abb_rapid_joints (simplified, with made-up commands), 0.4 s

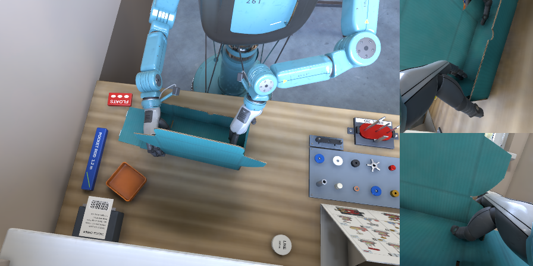R joints -8 14 18 109 37 -31 14, 483 -358 18, 54 34 -77, 80 -47 36, 43, tips 29 21 123, 20 80 125, 4 79 125. L joints 72 1 -88 85 33 -74 37, 479 -94 52, 11 25 -96, -69 72 11, 89, tips 15 4 125, 21 -98 125, 5 -102 125. Torso joints 269. Base. Camera 785 -275 969, -33 4 -94, 11 99 0
T_ROB_R: MoveAbsJ [-7.7,14.0,17.6,108.6,37.1,-31.1,14.4], v10, fine, tool0;
T_ROB_R: g_MoveTo 43.4;
T_ROB_R: Set_thumb [28.9,21.3,123.1];
T_ROB_R: Set_index [20.3,80.0,125.3];
T_ROB_R: Set_middle [4.2,79.4,125.3];
T_ROB_L: MoveAbsJ [71.8,0.7,-87.7,85.5,32.8,-73.6,37.1], v10, fine, tool0;
T_ROB_L: g_MoveTo 89.5;
T_ROB_L: Set_thumb [15.0,4.4,124.5];
T_ROB_L: Set_index [20.9,-98.0,125.4];
T_ROB_L: Set_middle [5.1,-102.2,125.0];
Set_torso [268.7];
Set_base [0.0,0.0,0.0];

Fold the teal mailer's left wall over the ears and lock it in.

T_ROB_R: MoveAbsJ [-7.5,13.6,17.0,107.3,36.1,-29.9,13.3], v30, fine, tool0;
T_ROB_R: g_MoveTo 51.1;
T_ROB_R: Set_thumb [15.6,12.7,124.1];
T_ROB_R: Set_index [20.5,78.4,125.3];
T_ROB_R: Set_middle [4.2,79.2,125.3];
T_ROB_L: MoveAbsJ [73.9,3.0,-91.4,87.9,32.2,-68.5,31.1], v40, fine, tool0;
T_ROB_L: g_MoveTo 86.8;
T_ROB_L: Set_thumb [15.1,4.4,124.6];
T_ROB_L: Set_index [20.8,-97.3,124.9];
T_ROB_L: Set_middle [3.6,-96.4,125.4];
Set_torso [267.1];
Set_base [0.0,0.1,0.0];
